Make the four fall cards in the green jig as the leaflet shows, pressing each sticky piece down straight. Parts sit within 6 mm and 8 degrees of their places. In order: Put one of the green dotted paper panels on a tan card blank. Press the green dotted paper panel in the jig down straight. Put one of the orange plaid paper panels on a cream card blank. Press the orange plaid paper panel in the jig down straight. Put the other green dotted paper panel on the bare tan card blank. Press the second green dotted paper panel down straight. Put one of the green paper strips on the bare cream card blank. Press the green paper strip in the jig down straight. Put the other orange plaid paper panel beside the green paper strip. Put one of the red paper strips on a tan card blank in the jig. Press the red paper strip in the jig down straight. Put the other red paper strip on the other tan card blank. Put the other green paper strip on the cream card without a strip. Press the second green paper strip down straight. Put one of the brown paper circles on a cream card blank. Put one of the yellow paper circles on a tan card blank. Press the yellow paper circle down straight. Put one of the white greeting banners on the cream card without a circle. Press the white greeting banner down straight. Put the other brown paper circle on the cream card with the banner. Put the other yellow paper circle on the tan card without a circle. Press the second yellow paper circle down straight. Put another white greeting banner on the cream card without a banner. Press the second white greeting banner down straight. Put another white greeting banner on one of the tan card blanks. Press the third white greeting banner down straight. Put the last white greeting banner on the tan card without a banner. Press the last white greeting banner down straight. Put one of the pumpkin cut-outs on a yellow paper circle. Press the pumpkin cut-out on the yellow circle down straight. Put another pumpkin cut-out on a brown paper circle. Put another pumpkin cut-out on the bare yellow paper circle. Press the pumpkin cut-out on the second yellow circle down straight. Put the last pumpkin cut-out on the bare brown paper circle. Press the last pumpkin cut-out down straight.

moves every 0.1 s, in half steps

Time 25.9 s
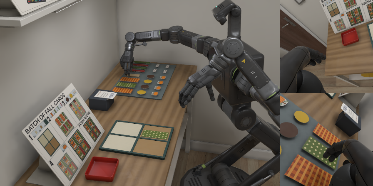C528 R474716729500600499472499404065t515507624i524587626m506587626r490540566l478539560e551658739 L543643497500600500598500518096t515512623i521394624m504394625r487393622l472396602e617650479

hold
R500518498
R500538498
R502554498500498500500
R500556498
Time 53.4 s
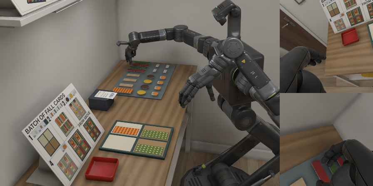C528 R474711762500600500476501597035t515522624i524572625m506572625r490540566l479539560e559658744 L543644497500600500598500518096t515512623i521394624m504394625r487393622l472396602e617651479

R552510611502538500500
R554512609502538500500
R554512609502540500500
R555512607502538500500
R551510605502538500500
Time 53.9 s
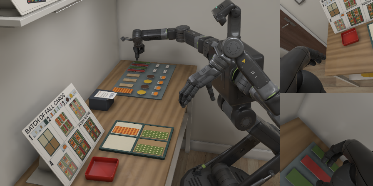C528 R487714789500600500509500600035t515522624i524572625m506572625r490540566l479539560e562659745 L543643497500600500598500518096t515512623i521394624m504394625r487393622l472396602e617651478

R545508592502532500500
R534506568502524500500
R519502537502514498500
hold
hold
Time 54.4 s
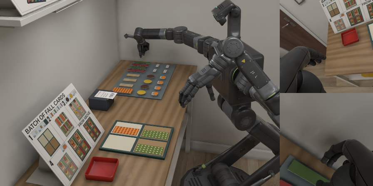C528 R495716804500600501527499596035t515522624i524572625m506572625r490540566l479539560e558660744 L543643498500600500598500518096t515512623i521394624m504394625r487393622l472396602e617651478

hold
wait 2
R500498498
R499498496
hold
hold
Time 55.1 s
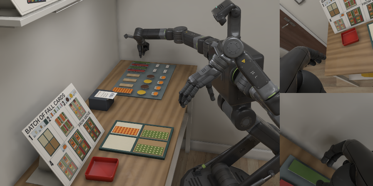C528 R494716804501600501527499596035t515522624i524572625m506572625r490540566l479539560e558660744 L543643497500600500598500518096t515512623i521394624m504394625r487393622l472396602e617651478

hold
R500518498
R502538498
R502554500
R502554500
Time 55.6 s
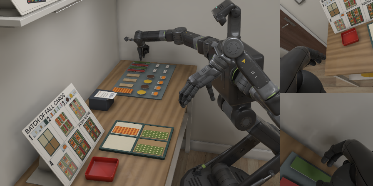C528 R495723804501600501527499596035t515522624i524572625m506572625r490540566l479539560e558662743 L543643497500600500598500518096t515512623i521394624m504394625r487393622l472396602e617651478

R500546500
R500534500
R500516498
R500504498
hold
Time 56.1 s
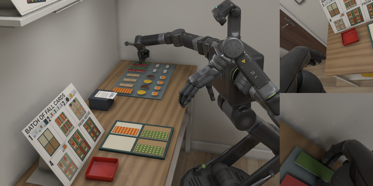C528 R495730804500600501527499596035t515522624i524572625m506572625r490540566l479539560e556665742 L543643497500600500598500518096t515512623i521394624m504394625r487393622l472396602e617651478

Rt500501501i500497500m500498500
Rt500507501i500492500m500492500
R500500500500500500500t500511500i500488500m500488500
Rt500512500i500488500m500488500
Rt500504499i499500500m500501500
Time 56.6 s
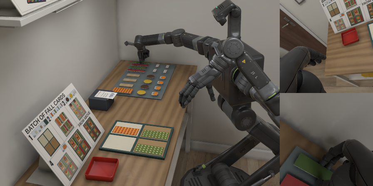C528 R494730804500600501527499596024t515524626i525563626m507563626r490540566l479539560e556665742 L544643497500600500598500518096t515512623i521394624m504394625r487393622l472396602e617651478

Rt501509497i499500498m500500498r500500498l500500498
Rt501513496i499498498m499499497r500500497l501500497
Rt502514496m499497498
Rt502514497i499495499m500496499r500500497l501501497
Rm500496499r500500497
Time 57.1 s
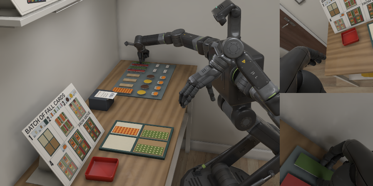C528 R494730803500600500527500596024t515526624i524564625m506565625r490540562l479540556e556665742 L544643497500600500598500518096t515512623i521394624m504394625r487393622l472396602e617651478

Rl501500498
Rr500500497l500500498
Rl500500498
hold
R502490500r500501497l500501498
R502472498
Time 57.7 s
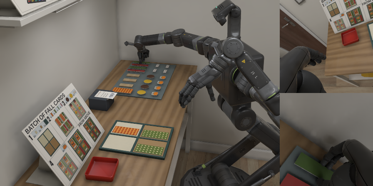C528 R495729804500600501527499596024t515526624i523565625m506565625r490540558l479540553e556665742 L543643497500600500598500518096t515512623i521394624m504394625r487393622l472396602e617651478

R500456486e517478509
R495454463
R492462434t501512497m500495498r500501499l500501499
R488472407
R484476388
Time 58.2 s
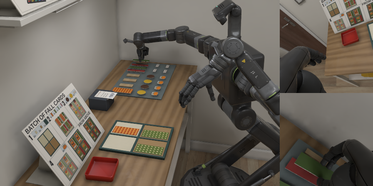C528 R493721792500600501527499596024t515527624i523565625m506565625r490541556l478542551e562660745 L544643497500600500598500518096t515512623i521394624m504394625r487393622l472396602e618650479

R484476378t500512497r499502499
R484478376
R485480374
R482486376
R483488374e466496485
